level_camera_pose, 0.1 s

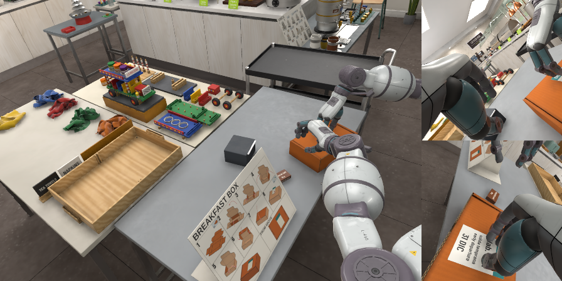R 426 850 1017, -2 100 2, -86 0 -51, 25, tips 22 35 153, 30 81 154, 6 81 154. L 284 763 857, -31 83 46, 21 53 -83, 40, tips 21 -28 153, 30 -89 155, 6 -89 154. Base. Camera 959, -7 64 77, 99 11 0
R607713504498600502414500449025t500500500i500500500m500500500 L571691464469583546521553417040t500500500i500500500m500500500 B500500500

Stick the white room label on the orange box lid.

R607716504499600502414500448025i501500500 L565689462472587541519547414050t500504500i500497500m500496500
